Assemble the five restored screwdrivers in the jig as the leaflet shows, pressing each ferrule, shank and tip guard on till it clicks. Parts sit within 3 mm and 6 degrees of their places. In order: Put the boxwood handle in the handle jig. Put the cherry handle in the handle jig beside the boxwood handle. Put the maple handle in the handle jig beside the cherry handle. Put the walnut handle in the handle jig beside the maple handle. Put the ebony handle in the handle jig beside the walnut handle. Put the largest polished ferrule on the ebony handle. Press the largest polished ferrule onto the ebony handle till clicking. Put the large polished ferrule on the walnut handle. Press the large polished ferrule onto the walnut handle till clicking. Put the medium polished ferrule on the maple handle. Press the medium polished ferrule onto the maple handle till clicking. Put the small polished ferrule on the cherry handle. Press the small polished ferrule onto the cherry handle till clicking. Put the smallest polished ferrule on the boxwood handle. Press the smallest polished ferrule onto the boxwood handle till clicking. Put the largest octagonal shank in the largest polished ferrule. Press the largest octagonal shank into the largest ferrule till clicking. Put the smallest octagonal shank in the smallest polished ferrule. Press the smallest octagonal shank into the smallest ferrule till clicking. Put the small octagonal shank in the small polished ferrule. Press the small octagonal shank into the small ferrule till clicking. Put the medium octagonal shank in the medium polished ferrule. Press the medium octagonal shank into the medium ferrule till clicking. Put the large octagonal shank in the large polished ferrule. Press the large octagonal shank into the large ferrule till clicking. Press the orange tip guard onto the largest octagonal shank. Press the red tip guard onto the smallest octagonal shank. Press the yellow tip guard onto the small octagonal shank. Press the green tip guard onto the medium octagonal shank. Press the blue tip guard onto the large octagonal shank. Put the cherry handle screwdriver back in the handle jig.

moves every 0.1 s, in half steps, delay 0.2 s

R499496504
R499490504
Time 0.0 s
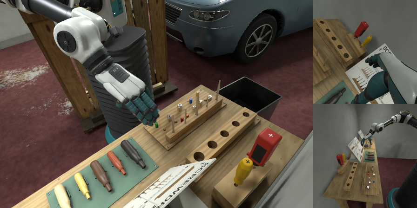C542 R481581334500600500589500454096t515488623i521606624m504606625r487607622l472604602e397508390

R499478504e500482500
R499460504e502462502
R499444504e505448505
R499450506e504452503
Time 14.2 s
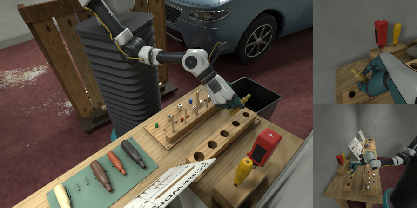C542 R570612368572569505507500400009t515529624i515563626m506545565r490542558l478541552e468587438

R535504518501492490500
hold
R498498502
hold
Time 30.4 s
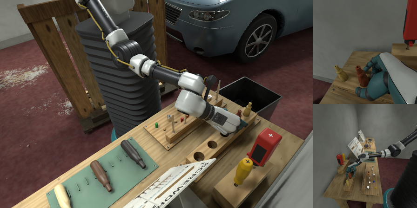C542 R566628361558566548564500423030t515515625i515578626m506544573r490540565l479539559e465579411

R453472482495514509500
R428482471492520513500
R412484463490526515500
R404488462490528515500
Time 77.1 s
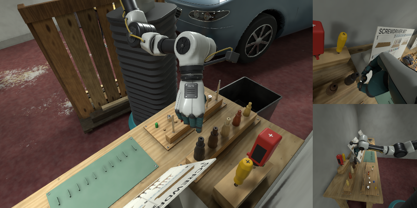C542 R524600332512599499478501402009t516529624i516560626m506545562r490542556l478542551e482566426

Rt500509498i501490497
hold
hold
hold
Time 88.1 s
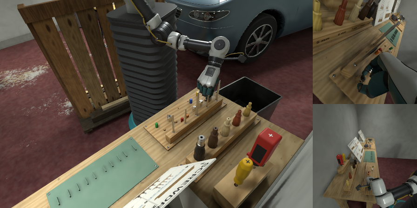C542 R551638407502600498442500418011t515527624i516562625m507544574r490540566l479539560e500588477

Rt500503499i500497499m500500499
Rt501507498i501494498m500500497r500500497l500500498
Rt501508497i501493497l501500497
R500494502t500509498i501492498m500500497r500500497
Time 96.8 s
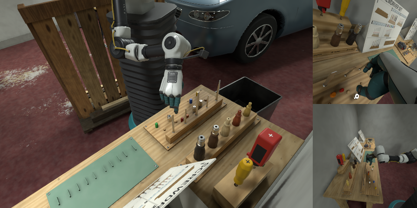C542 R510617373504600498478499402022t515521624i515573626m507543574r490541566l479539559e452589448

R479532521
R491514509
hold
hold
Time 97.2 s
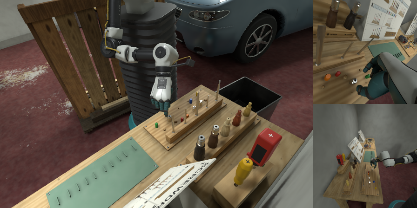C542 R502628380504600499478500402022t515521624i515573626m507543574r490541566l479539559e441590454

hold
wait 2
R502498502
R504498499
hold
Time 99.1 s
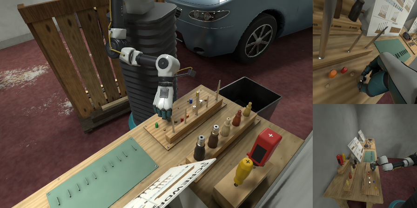C542 R503639380504600499477500403007t515529625i516559627m507543574r490541566l479539559e446593458

Rt501510497i501491497
R502494502t501509498m500500497r500500497l501500497
R502474500m500500497r499500497
R504448499m500500497l500500498
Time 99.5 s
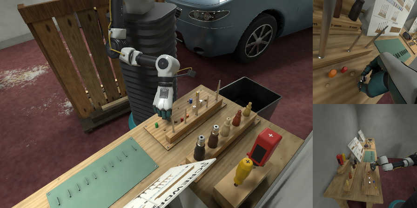C542 R503640380504600499477500403006t515529624i516558626m507544571r491540563l479539557e446593458

R514422496m500500497r500500497l500500498
R525406491
R538404483m500500497r500501498l500501498
R549408477
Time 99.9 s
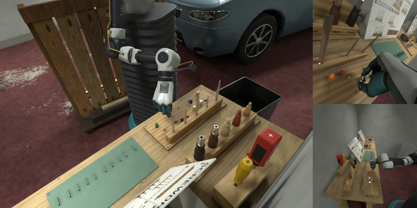C542 R504631379504600499477500403006t515529624i516558626m507544568r490540560l479539554e445592455

R561416470
R570426463m500501499r500501499l500501499
R577444456
R584458451
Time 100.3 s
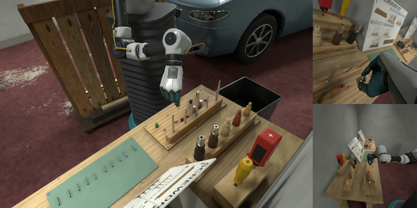C542 R514612374504600499477500403006t515529624i516558626m507544565r490541558l479540553e458589447

R586476448
R590486448
R586498450
R581502453
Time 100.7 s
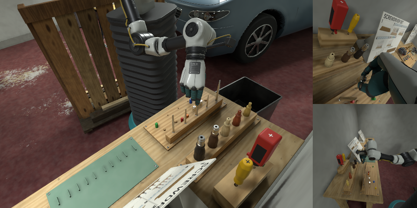C542 R531603363503600500477501403007t515529624i516558626m507545564r490542557l478541552e482582442

R567504461
R555504471
R532502484
hold
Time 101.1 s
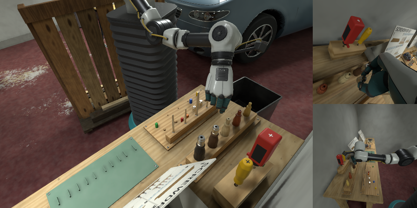C542 R548604353503600500477501403007t515529624i516558626m507545564r490542557l478541552e500568439

hold
hold
hold
hold
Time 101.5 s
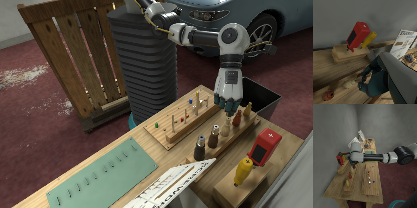C542 R552605351503600499477500403007t515529624i516558626m507545564r490542557l478541552e505564438

hold
R499496504
hold
R497496504
hold
Rt502509498
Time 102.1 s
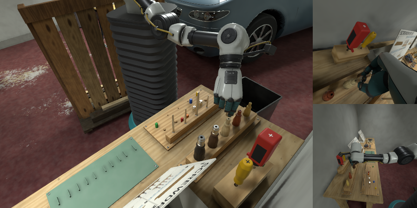C542 R552605351504600499477500403007t515529624i516558626m507545564r490542557l478541552e505564438

hold
R501500504
R504508501
R504514501
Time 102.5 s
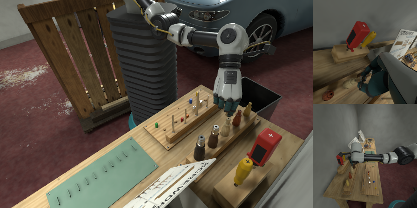C542 R552605351504600499477500403007t515529624i516558626m507545564r490542557l478541552e504564438

R502510502
R500508502
R498508502
R499508504
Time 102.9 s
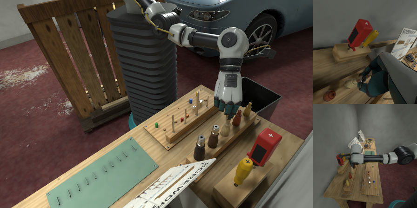C542 R553608351503600499477500403007t515529624i516558626m507545564r490542557l478541552e505563438

hold
hold
R498496502
hold
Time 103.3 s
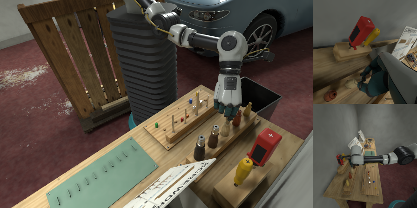C542 R553610351504600499477500403007t515529624i516558626m507545564r490542557l478541552e505564438

R498496502
R499508504
R499520504
R499520504
hold
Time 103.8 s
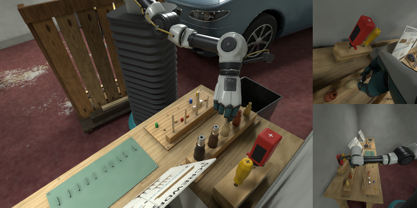C542 R553612351504600499477500403007t515529624i516558626m507545564r490542557l478541552e505563438

hold
hold
hold
Rt501505499i501495499
Rt500501500i500499500
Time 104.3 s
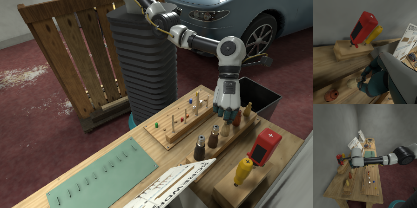C542 R553614351504600499477500403007t515529624i516558626m507545564r490542557l478541552e505564438

Rt500498500i500502500
Rt500496500i499503500
Rt500494500i499509499m500500502r500500501l500499501
Rt500496500m500499505r500498503l501498503
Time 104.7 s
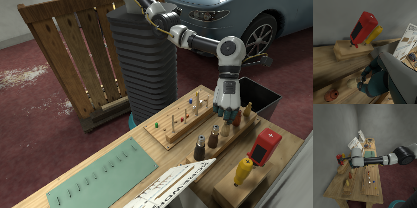C542 R553614351504600499477500403009t515528625i516559626m507545564r490542557l478541552e505564438

Rt500501500m500500504r500499506l501498506
Rt500503500i500501500m499499506
R501490504m500499504r500500504
R501480504m500499504l500500502
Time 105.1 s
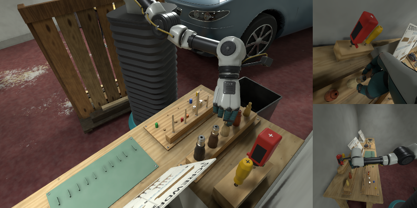C542 R553614351504600499477500403016t515525625i515568625m507544569r490540562l479539556e505564438

R499470506m500500502r500500502
R499468508
R500474516
R504486528
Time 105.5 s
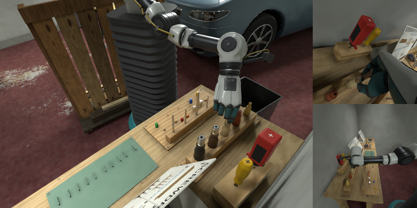C542 R553610351504600499477500403014t515526625i515567625m507543573r490540565l479539559e505564438

R504498532
R505506522
R501510510
R500512502
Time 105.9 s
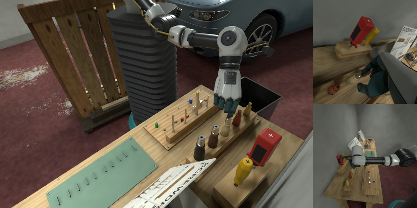C542 R554608355504600499477500403014t515526625i515567625m506543574r490541566l479539559e504567441

R498518502
R499520504
R499522506
Ri500503501
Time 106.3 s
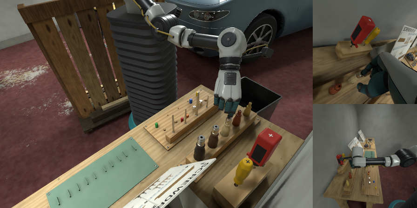C542 R554609355504600498477499403013t515526625i515565625m506543574r490540566l479539559e505567441

hold
hold
R494498513t500496500i500510502
R489480524i499511502
R479478543i499509501
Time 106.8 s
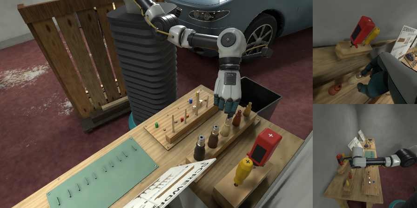C542 R554609355504600497477498403013t515526625i515565625m506543574r490541566l479539559e505567441

R470484566502502500500i500501499
R461492590500504502500i500497499
R460496596500504502500
R462506598502506502500i500498500
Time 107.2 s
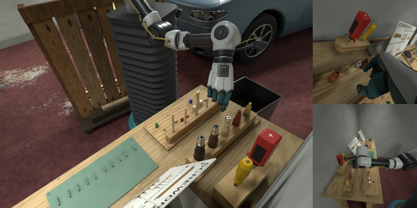C542 R550607366504600499476500403021t515523625i515574626m506543574r490541566l479539559e499575446

R464516594502506502500
R467538587
R472556578
R483570569500496500500
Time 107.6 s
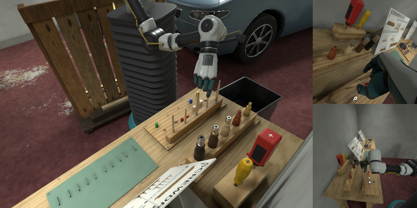C542 R542610385503600499473500404020t515522625i515572626m506543574r490541566l479539559e491587458

R492574560500492498500
R500564544500492500500
R502546532500494500500
R502524518
